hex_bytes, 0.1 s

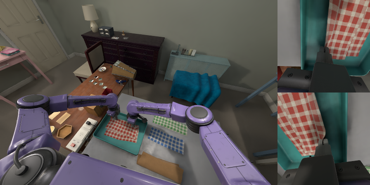R -41 691 285, -4 99 -12, 35 13 93, 2. L -189 692 340, -5 99 -13, -35 -14 -93, 2. Base. Camera 728, 0 75 66, 100 0 0

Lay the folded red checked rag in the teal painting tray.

8028298147DD8037FDFEB7FC7D481880F804802FC2800800800
